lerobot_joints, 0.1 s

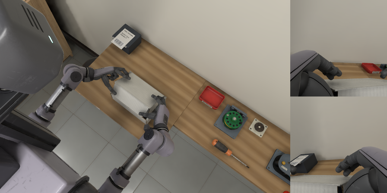R joints -10 -9 114 41 -59 5, 447 -64 140, 9 79 -61, 99 -2 12, 84, tips 15 -2 126, 25 95 127, 5 99 126, -11 41 61, -27 39 56. L joints -8 0 113 49 -59 6, 451 101 141, 5 -79 -61, -99 2 -12, 83, tips 16 1 125, 25 -95 127, 5 -99 125, -11 -40 62, -27 -38 57. Torso joints 556. Base. Camera 163 -250 1132, 29 21 -93, 61 -79 1
{"right_j1.pos": -9.8, "right_j2.pos": -9.2, "right_j3.pos": 113.6, "right_j4.pos": 40.7, "right_j5.pos": -59.1, "right_j6.pos": 4.6, "right_grip.pos": 88, "right_thumb_x.pos": 15.4, "right_thumb_y.pos": -2.0, "right_thumb_z.pos": 125.8, "right_index_x.pos": 24.9, "right_index_y.pos": 95.3, "right_index_z.pos": 126.6, "right_middle_x.pos": 5.0, "right_middle_y.pos": 99.1, "right_middle_z.pos": 125.7, "right_ring_x.pos": -11.5, "right_ring_y.pos": 40.9, "right_ring_z.pos": 61.5, "right_little_x.pos": -27.4, "right_little_y.pos": 38.7, "right_little_z.pos": 55.5, "left_j1.pos": -8.4, "left_j2.pos": 0.4, "left_j3.pos": 112.8, "left_j4.pos": 49.2, "left_j5.pos": -58.7, "left_j6.pos": 6.3, "left_grip.pos": 87, "left_thumb_x.pos": 16.0, "left_thumb_y.pos": 1.2, "left_thumb_z.pos": 125.2, "left_index_x.pos": 24.9, "left_index_y.pos": -95.2, "left_index_z.pos": 127.4, "left_middle_x.pos": 5.0, "left_middle_y.pos": -98.8, "left_middle_z.pos": 125.2, "left_ring_x.pos": -11.4, "left_ring_y.pos": -40.4, "left_ring_z.pos": 62.4, "left_little_x.pos": -27.2, "left_little_y.pos": -37.9, "left_little_z.pos": 56.6, "t1.pos": 556.5, "forward.pos": 0.0, "left.pos": 0.0, "turn_left.pos": 0.0}

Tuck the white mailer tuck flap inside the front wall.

{"right_j1.pos": -10.8, "right_j2.pos": -8.3, "right_j3.pos": 112.4, "right_j4.pos": 45.0, "right_j5.pos": -54.3, "right_j6.pos": -1.8, "right_grip.pos": 84, "right_thumb_x.pos": 15.4, "right_thumb_y.pos": 0.0, "right_thumb_z.pos": 125.8, "right_index_x.pos": 25.0, "right_index_y.pos": 94.0, "right_index_z.pos": 125.7, "right_middle_x.pos": 5.0, "right_middle_y.pos": 97.3, "right_middle_z.pos": 125.7, "right_ring_x.pos": -11.4, "right_ring_y.pos": 41.1, "right_ring_z.pos": 61.5, "right_little_x.pos": -27.3, "right_little_y.pos": 38.4, "right_little_z.pos": 55.0, "left_j1.pos": -9.3, "left_j2.pos": 1.1, "left_j3.pos": 111.3, "left_j4.pos": 53.8, "left_j5.pos": -53.7, "left_j6.pos": -0.5, "left_grip.pos": 81, "left_thumb_x.pos": 15.4, "left_thumb_y.pos": -2.8, "left_thumb_z.pos": 125.8, "left_index_x.pos": 25.0, "left_index_y.pos": -98.2, "left_index_z.pos": 126.1, "left_middle_x.pos": 5.0, "left_middle_y.pos": -97.6, "left_middle_z.pos": 125.2, "left_ring_x.pos": -11.4, "left_ring_y.pos": -41.3, "left_ring_z.pos": 61.1, "left_little_x.pos": -27.1, "left_little_y.pos": -38.9, "left_little_z.pos": 55.0, "t1.pos": 556.4, "forward.pos": -0.1, "left.pos": -0.1, "turn_left.pos": 0.0}
